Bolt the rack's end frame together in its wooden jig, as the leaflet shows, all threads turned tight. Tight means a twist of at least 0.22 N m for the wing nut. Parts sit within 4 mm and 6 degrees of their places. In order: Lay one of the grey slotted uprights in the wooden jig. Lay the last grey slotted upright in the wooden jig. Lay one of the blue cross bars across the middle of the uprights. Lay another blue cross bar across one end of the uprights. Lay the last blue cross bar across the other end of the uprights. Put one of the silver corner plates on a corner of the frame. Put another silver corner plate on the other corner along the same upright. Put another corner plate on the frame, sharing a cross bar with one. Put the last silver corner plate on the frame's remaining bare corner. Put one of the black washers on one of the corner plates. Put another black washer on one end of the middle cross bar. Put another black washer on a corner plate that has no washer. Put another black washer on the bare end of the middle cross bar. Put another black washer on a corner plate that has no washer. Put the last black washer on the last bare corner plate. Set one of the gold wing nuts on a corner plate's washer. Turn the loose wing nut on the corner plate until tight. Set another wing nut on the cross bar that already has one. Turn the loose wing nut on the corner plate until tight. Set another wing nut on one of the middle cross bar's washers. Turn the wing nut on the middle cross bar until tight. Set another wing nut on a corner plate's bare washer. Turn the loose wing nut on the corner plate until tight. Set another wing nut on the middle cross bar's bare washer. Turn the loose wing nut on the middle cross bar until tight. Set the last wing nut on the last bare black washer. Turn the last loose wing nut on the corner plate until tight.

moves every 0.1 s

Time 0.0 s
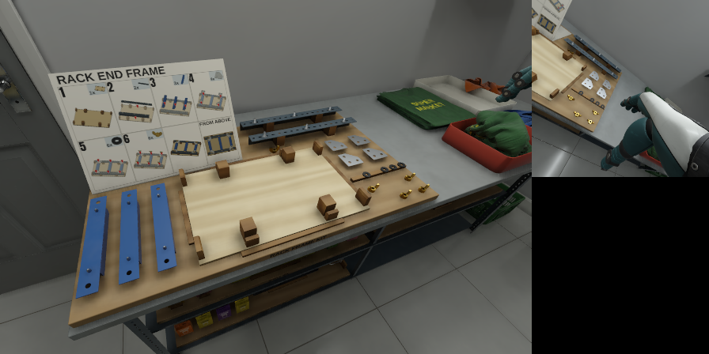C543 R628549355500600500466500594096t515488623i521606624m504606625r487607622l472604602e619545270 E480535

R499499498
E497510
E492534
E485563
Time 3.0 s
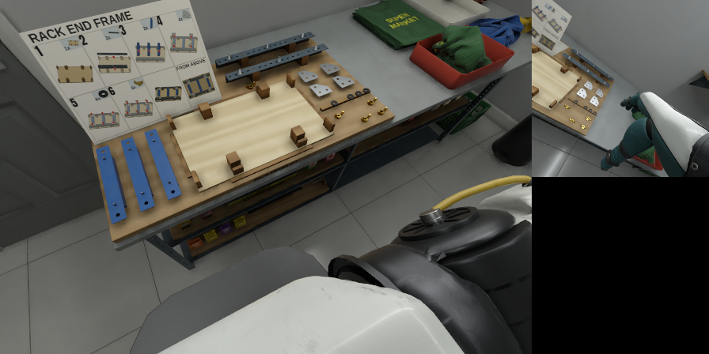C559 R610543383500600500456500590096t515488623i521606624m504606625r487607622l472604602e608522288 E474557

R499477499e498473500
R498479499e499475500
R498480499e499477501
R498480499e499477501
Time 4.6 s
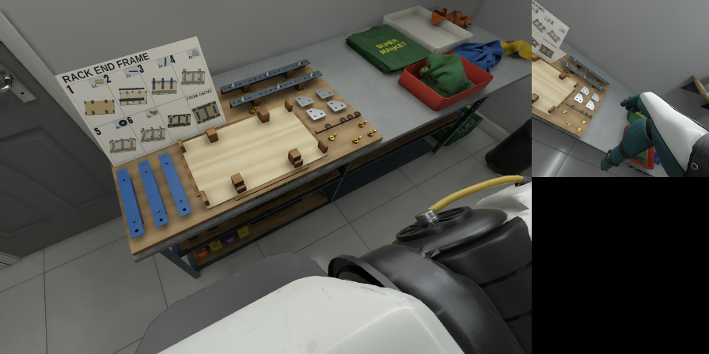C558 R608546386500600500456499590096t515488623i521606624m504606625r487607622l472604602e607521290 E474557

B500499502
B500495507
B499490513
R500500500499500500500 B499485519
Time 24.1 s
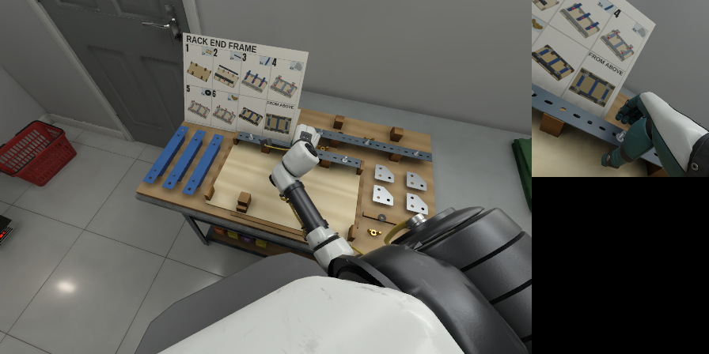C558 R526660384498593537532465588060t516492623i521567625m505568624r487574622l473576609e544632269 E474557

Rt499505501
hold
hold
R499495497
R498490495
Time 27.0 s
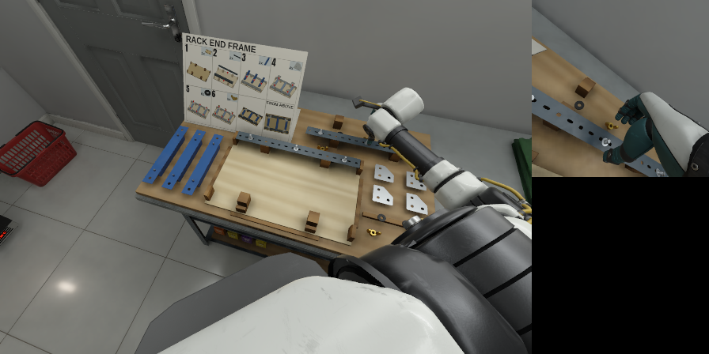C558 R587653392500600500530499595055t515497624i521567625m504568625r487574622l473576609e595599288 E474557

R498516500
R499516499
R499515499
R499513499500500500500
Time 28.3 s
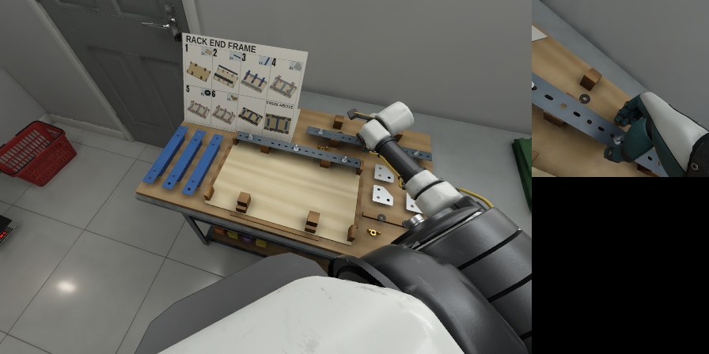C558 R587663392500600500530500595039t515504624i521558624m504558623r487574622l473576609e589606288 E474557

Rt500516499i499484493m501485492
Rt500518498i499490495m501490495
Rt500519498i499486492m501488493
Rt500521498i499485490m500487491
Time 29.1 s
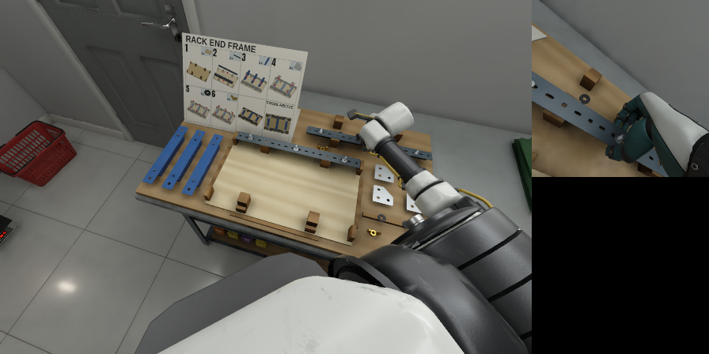C558 R587663392500600501530499595027t514505624i521547619m504548616r487574622l473576609e589606287 E474557

hold
hold
hold
hold
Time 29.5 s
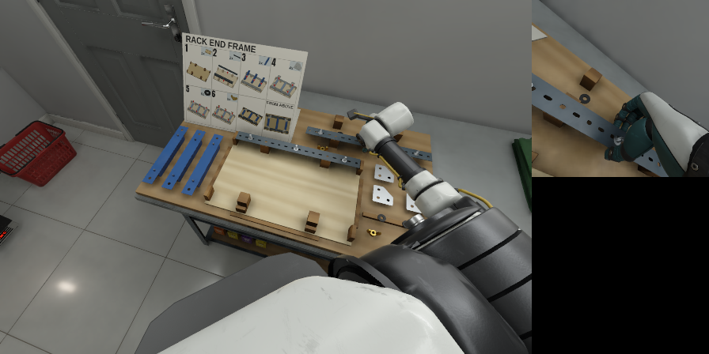C558 R587663392500600500530499595030t514501625i522546618m504547615r487574622l473576609e589606288 E474557

R499495499
hold
R499495499
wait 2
R499494499
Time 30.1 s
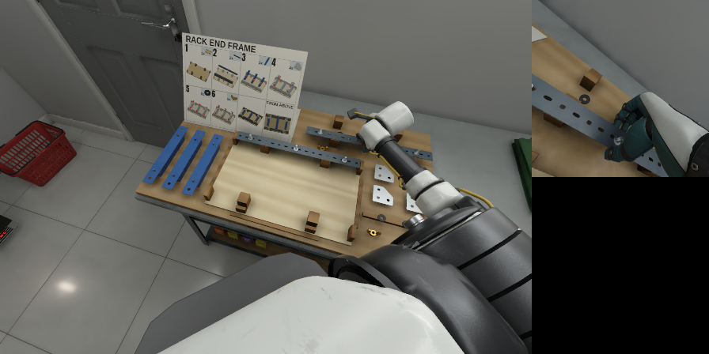C558 R587663392500600500530499595030t514501625i522546618m504546615r487574622l473576609e589606288 E474557

R499490499
R499486499
R500481499
R499475499
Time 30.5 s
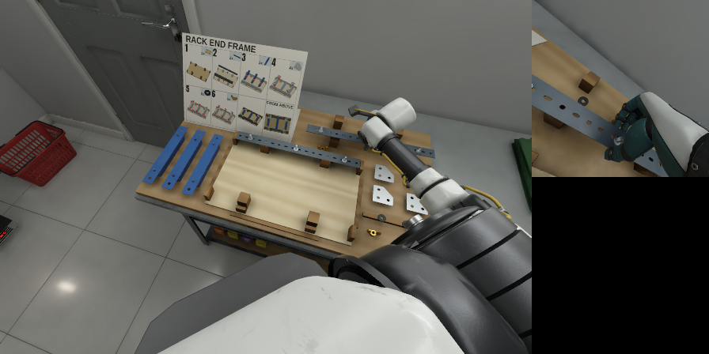C558 R587659392500600501530499595030t514501625i522546618m504546615r487574622l473576609e591604288 E474557

R499468499
R499462499
R499460499
R498470501500498500500
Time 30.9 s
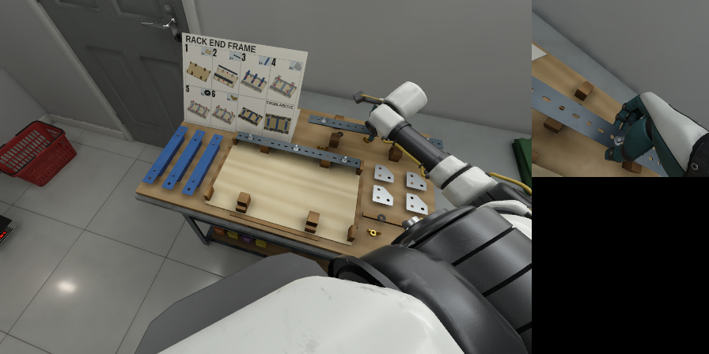C558 R587646392500600501530499595030t513501625i521545618m504547615r487574622l473576609e599594289 E474557

R497485503499495500500
R494496507499488500500
R491497511500482500500
R489497512500478500500
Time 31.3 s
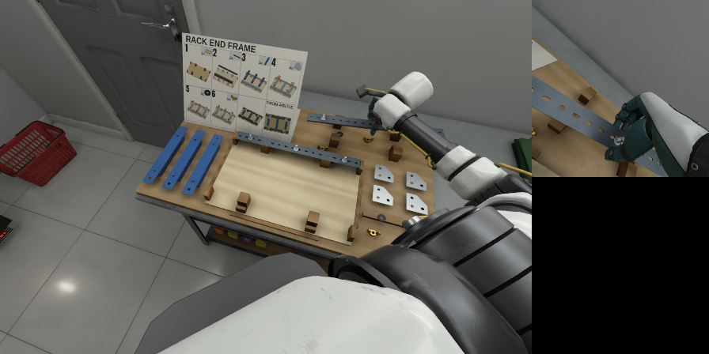C558 R585643395500600500516500599030t513501625i521545618m504547615r487574622l473576609e599592291 E474557

R490496510500476500500
R490496507500476500500
R491496505501476500500
R491497502500477500500
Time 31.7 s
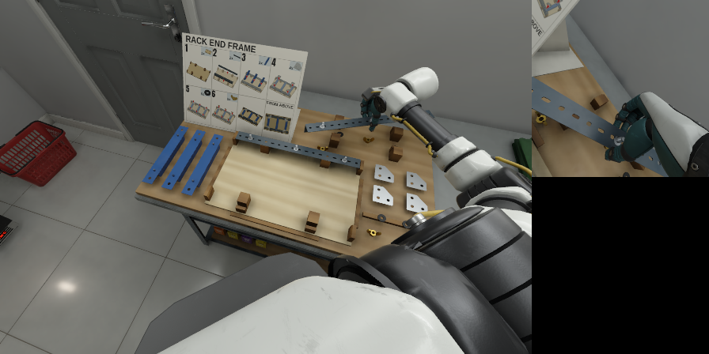C558 R582643398500600500484500599030t513501625i521545618m504547615r487574622l473576609e597592294 E474557

R491497500500476500500
R491497498500476500500
R491496496500476500500
R491496494500476500500
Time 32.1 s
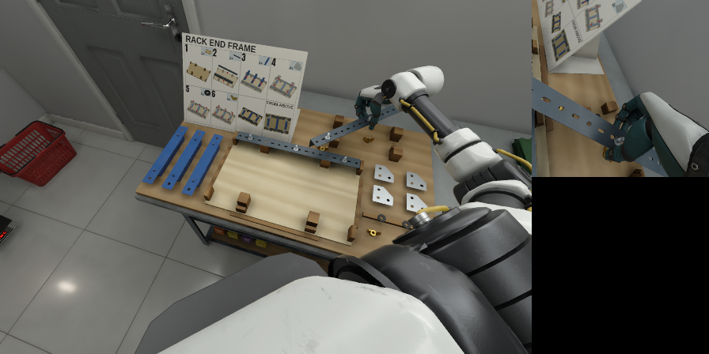C558 R578643398500600500453500589030t513501625i521545618m504547615r487574622l473576609e596590297 E474557

R491496492500476500500
R491496490500476500500
R490496487500476500500
R489497485500476500500
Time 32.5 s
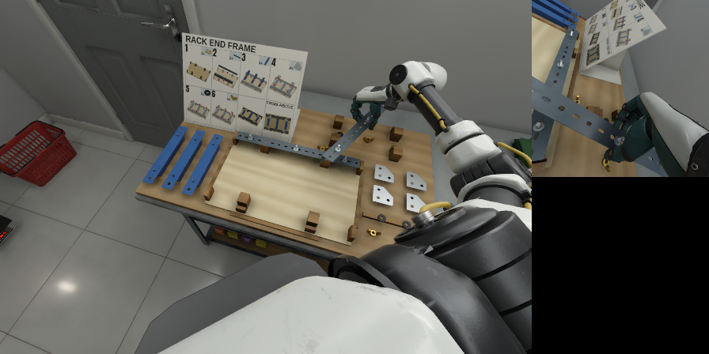C558 R575643395500600500428499569030t513501625i521545618m504547615r487574622l473576609e595589300 E474557

R489497484500477500500
R488497481500477500500
R488497479500477500500
R487496477500476500500
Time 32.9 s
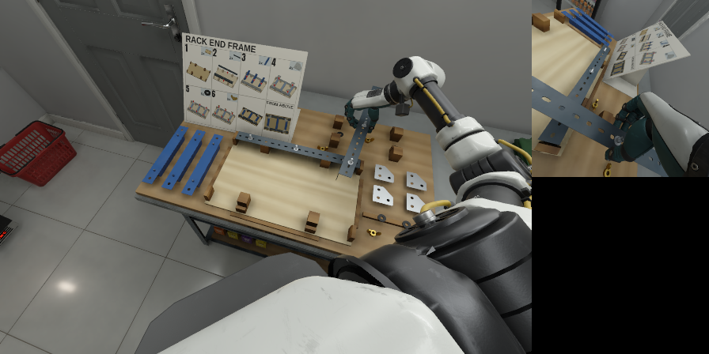C558 R570643388499600501410499543030t513501625i521545618m504547615r487574622l473576609e595589301 E474557

R486496476499476500500
R485496473499476499500
R483497471500476499500
R482497469500476500500
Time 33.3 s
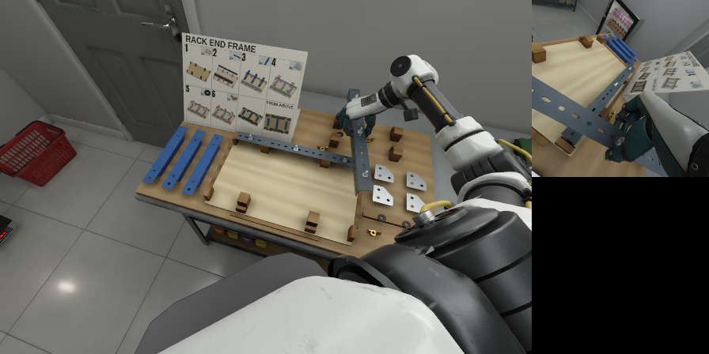C558 R566643380499600500401499515030t513501625i521545618m504547615r487574622l473576609e595588300 E474557

R481497467500477500500
R479497464500477500500
R477497462500476500500
R474497460499476500500
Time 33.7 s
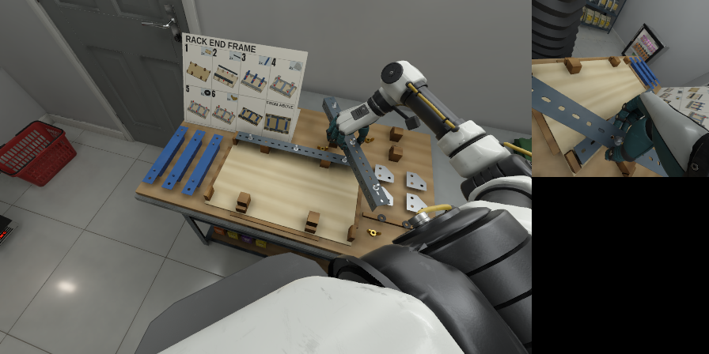C558 R557643366499600501402499479030t513501625i521545618m504547615r487574622l473576609e598588297 E474557

R472497458499476500500
R470498455499477500500
R469497453500477500500
R467497453500478500500
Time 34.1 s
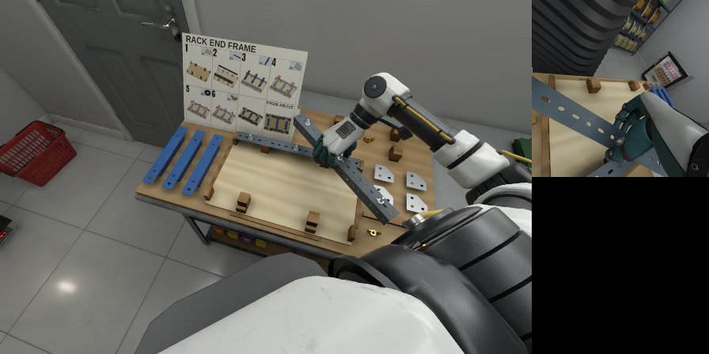C558 R547643351499600500412499452030t513501625i521545618m504547615r487574622l473576609e600589293 E474557

R468497455500479500500
R473498463500484500500
R481497474500489500500
R490498487
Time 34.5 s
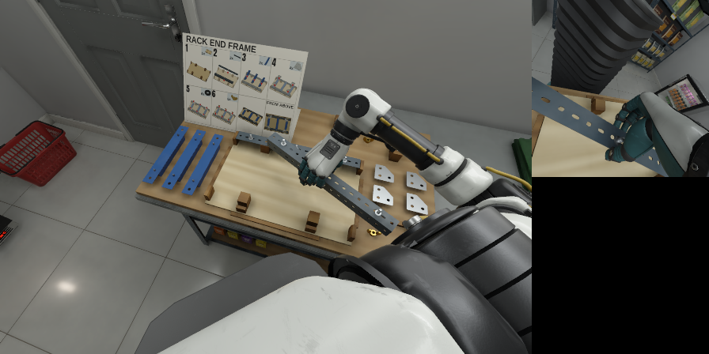C558 R536643335499600500428500431030t513501625i521545618m504547615r487574622l473576609e597596290 E474557

R495498495499498500500
hold
hold
hold
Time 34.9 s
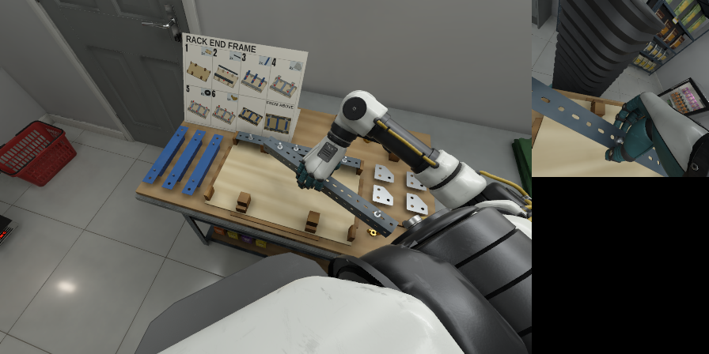C558 R535643333499600499429499429030t513501625i521545618m504547615r487574622l473576609e596597290 E474557

hold
hold
R498499500
R498499500501500499500
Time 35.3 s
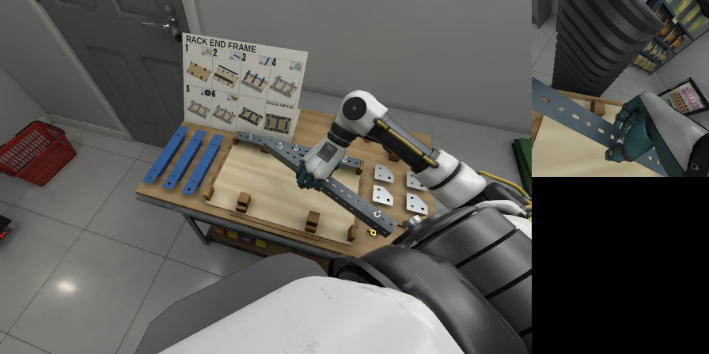C558 R535643333499600499429499429030t513501625i521545618m504547615r487574622l473576609e596598290 E474557

hold
hold
R499498499
hold
B499500502
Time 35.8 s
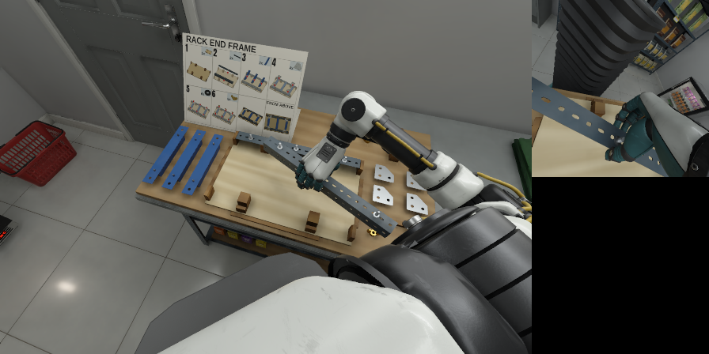C558 R535644333500600500429500429030t513501625i521545618m504547615r487574622l473576609e596598289 E474557

B495499511
B489498526
B482497542
B476496555
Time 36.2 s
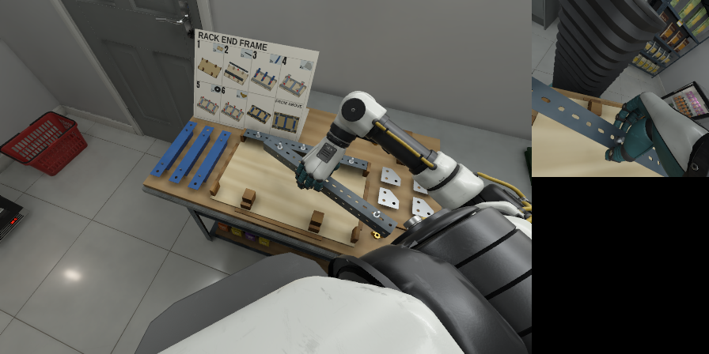C558 R535644333500600500429500429030t513501625i521545618m504547615r487574622l473576609e596598288 E474557

B472495565
B469494571
B468494574
B468494575
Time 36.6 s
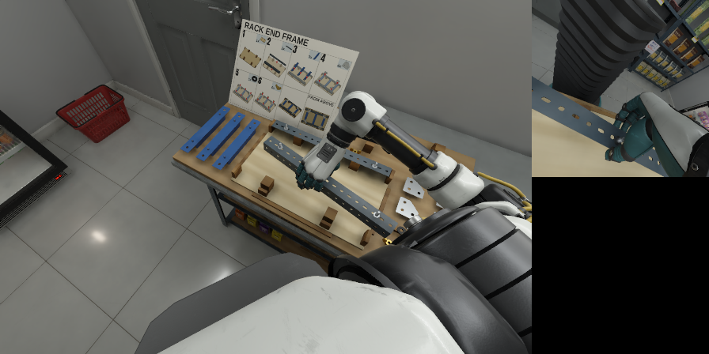C558 R535644333500600500429500429030t513501625i521545618m504547615r487574622l473576609e595598291 E474557

B471494569
B474495560
B479496550
B485498536
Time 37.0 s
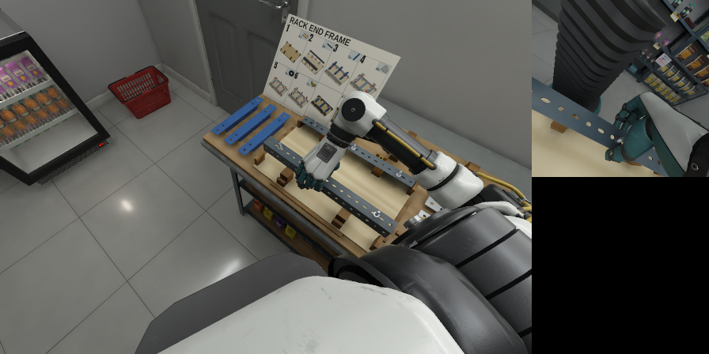C557 R535644334500600500429500429030t513501625i521545618m504547615r487574622l473576609e595598290 E474557

B491499520
hold
hold
hold
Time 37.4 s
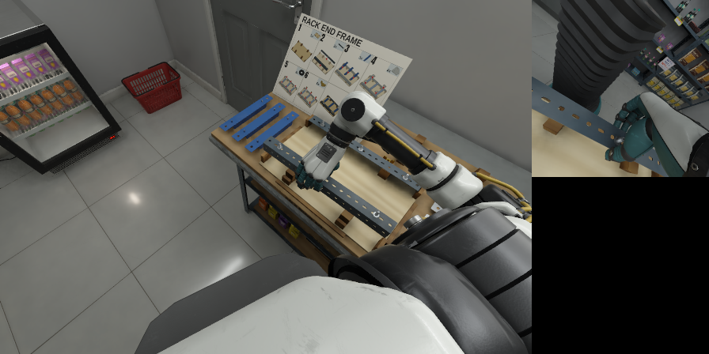C558 R535643334500600500429500429030t513501625i521545618m504547615r487574622l473576609e595598290 E474557

R499507499500502500500 B500500500
R499515498500503501500
R498519497
R498516498
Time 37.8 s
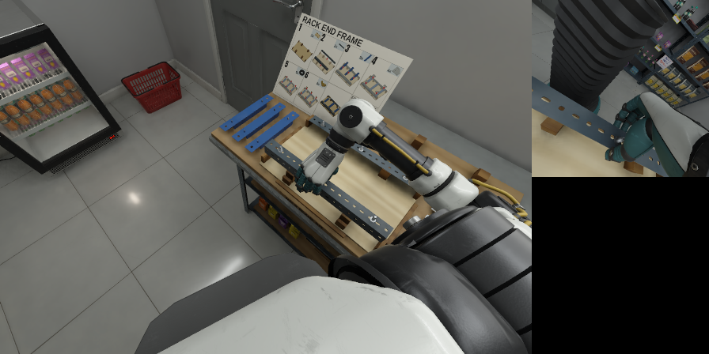C558 R535648333499600500427499431030t513501625i521545618m504547615r487574622l473576609e594601287 E474557

R498509499
R499502500
hold
hold
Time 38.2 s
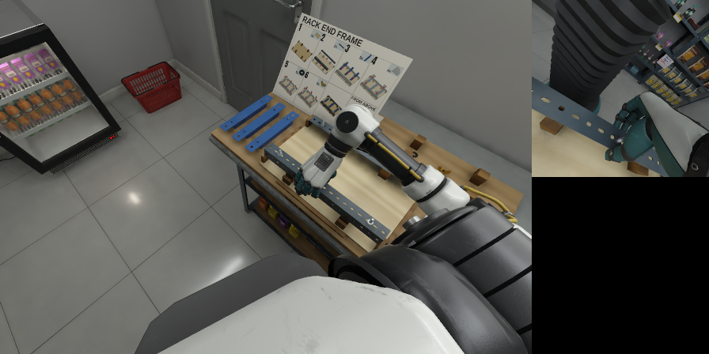C558 R535652333499600500427499431030t513501625i521545618m504547615r487574622l473576609e592604286 E474557

hold
R499499499
R499500500
R499504500
R499506500
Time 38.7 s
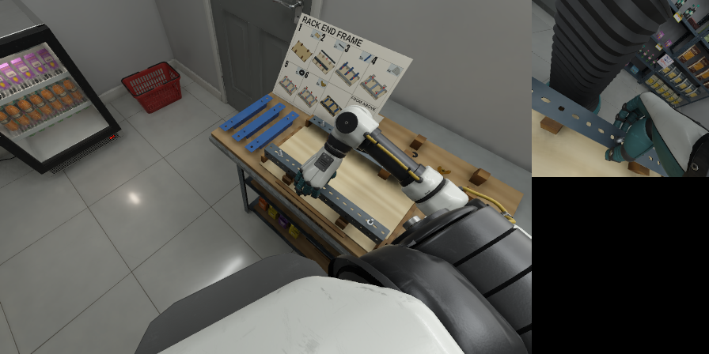C558 R535653333499600500427499431030t513501625i521545618m504547615r487574622l473576609e592605286 E474557

R499508500
R500508501
R501509501
R501510501
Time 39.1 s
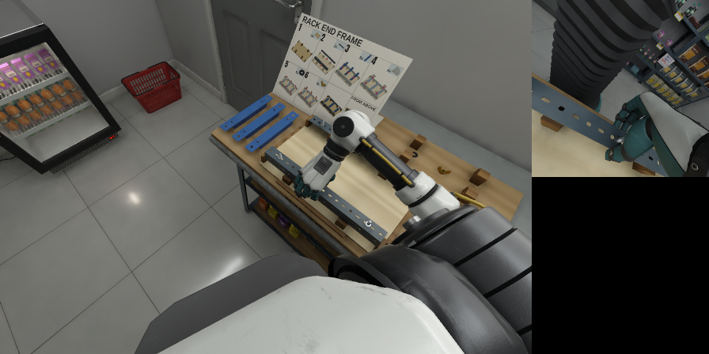C558 R535657333499600500427499431030t513501625i521545618m504547615r487574622l473576609e589608284 E474557

R500509500
R499508500
R499504500
R500502501
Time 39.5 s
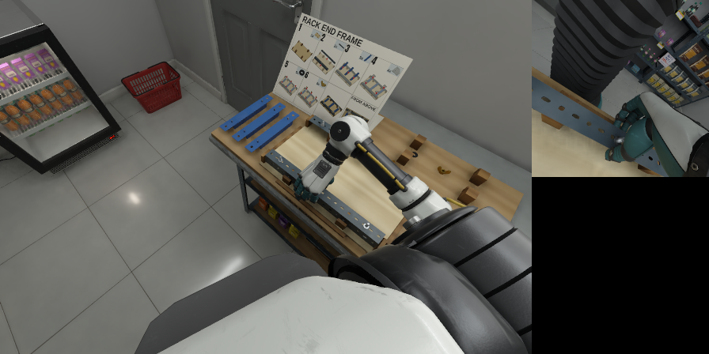C558 R535661334498600500427499431030t513501625i521545618m504547615r487574622l473576609e587611283 E474557

hold
hold
Rt504496500i502509505m499509507
Rt506489499i502513505m499513507
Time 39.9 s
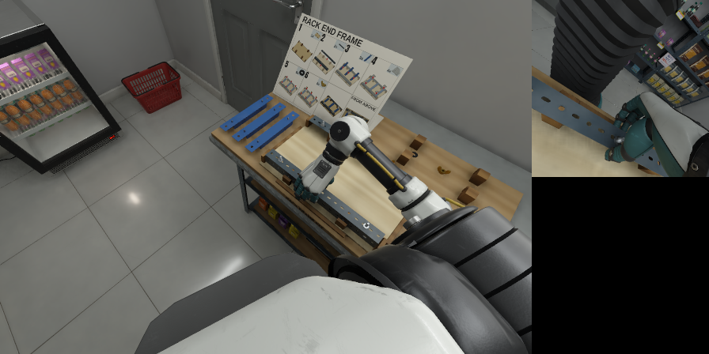C558 R535661334498600500427499431032t513500625i522546618m504547616r487574622l473576609e587611284 E474557

Rt507485498i501513505m499514507
R499500499t503491498i500513502m499513503
R499500499t498503501i499513503m500511503
Rt496509501i499508502m500507502
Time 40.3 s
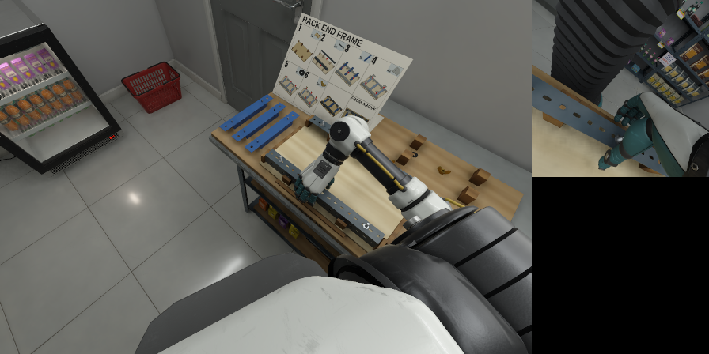C558 R536662334499600500427499431060t519487623i523562623m503564623r487574622l473576609e586611283 E474557

Rt497509501m501502501
Rm501500501
hold
Ri499499500
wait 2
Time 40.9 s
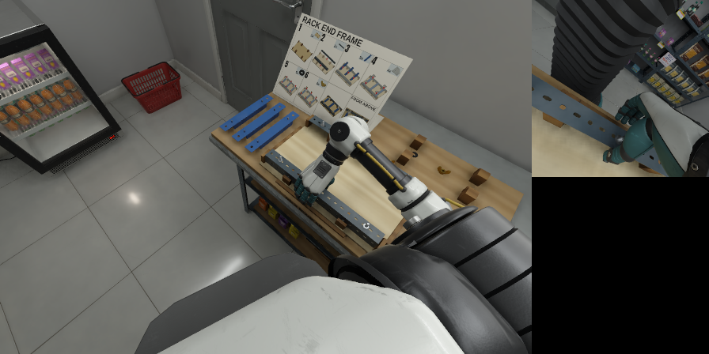C558 R536662334499600500427499431055t515498624i521567625m504568625r487574622l473576609e586611283 E474557

R499493500
R499487500
R500480500
R500476499
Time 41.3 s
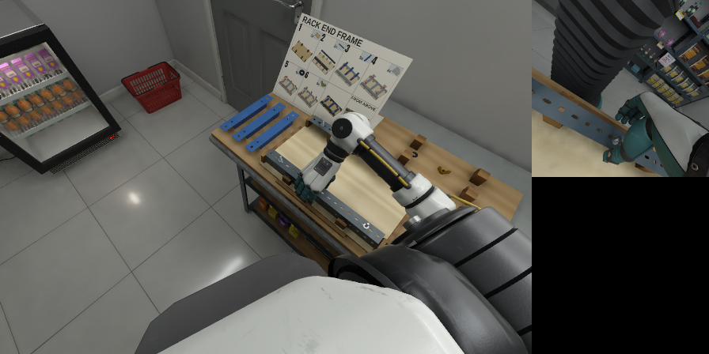C558 R536659334499600500427499431055t515498624i521567625m504568625r487574622l473576609e589608285 E474557

R499474499
R498475499
R499483500
R499492500
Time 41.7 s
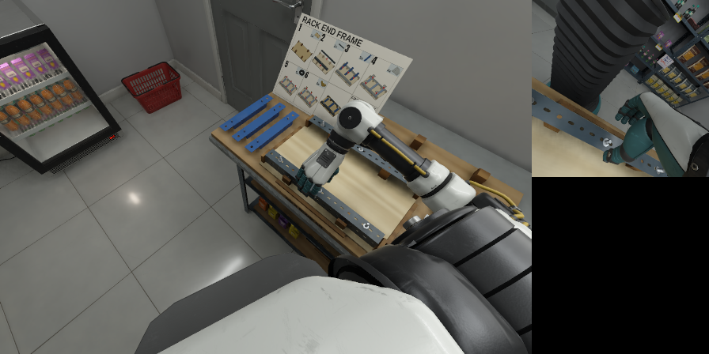C558 R536650334499600500427499431055t515497624i521567625m504568625r487574622l473576609e594601287 E474557

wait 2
Ri500501501
Rt500499500i500506502m500502500r500499499
Rt500496500i501518503m500511502r501486493l501494499
Rt500493499i502526501m501525502r502470475l504476491
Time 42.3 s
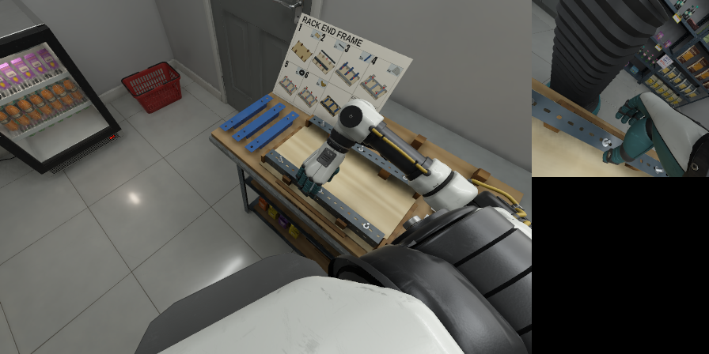C558 R536649334499600500427499431062t515496624i521575628m504572626r488570620l473575609e594601288 E474557

Rt500492499i502530497m502532500r502469456l507463470
Ri502521496m502526498r502484459l505472456
Rr501496475l502489464
Rl500500484
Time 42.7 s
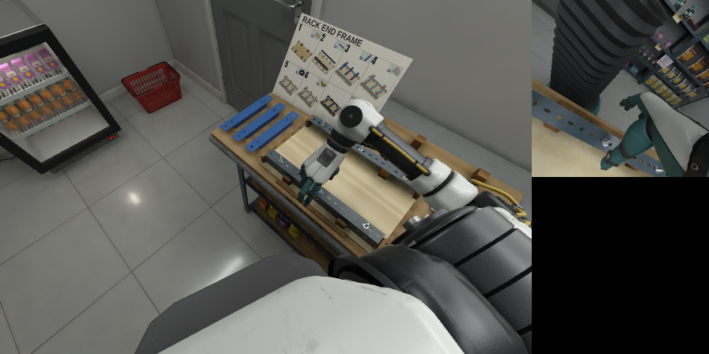C558 R536649334499600500427499431096t515488623i524605624m506605626r490540572l479538566e594601288 E474557

Rl500502495
R498499501500501499500t500510501i500495501m500495499r500500496l500501497
R496499508500505500500t500516501i500488501m500488500l500500498
R493500516500510500500t500514501i500486501m500488500
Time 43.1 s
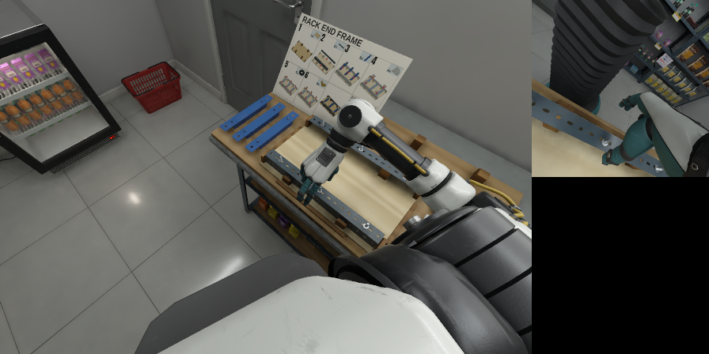C558 R535649335499600500426499433087t515498624i524599626m506600625r490540567l479539560e593602288 E474557

R488500529500517500500t500512500i500489500m500487500
R483500539500524500500t500513500i500489500m500488500
R480499546500528500500t500506500i500489500m500488500
R479499547501529499500t500505500i500491500m500495500
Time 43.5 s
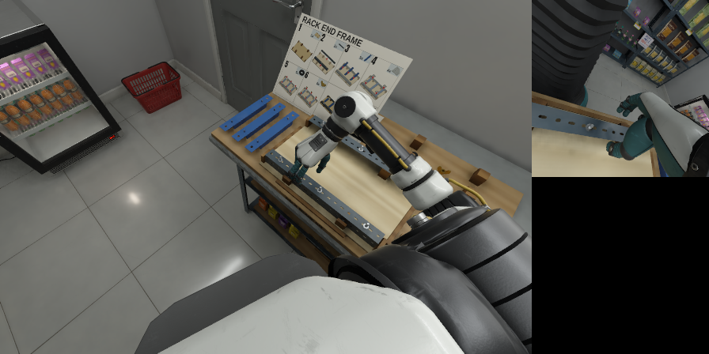C558 R531649347499600500412499453059t515511625i524585626m506586625r490540566l479539560e585607292 E474557

R479498547501529499500t500503500m500495500
R480498546501529499500t500504500i500499500m500498500
R481498546501529500500t501516498i499493499m500491498r500500498l500500498
R480499547501530500500t500504499i500496499m500497499r500500499l500500499
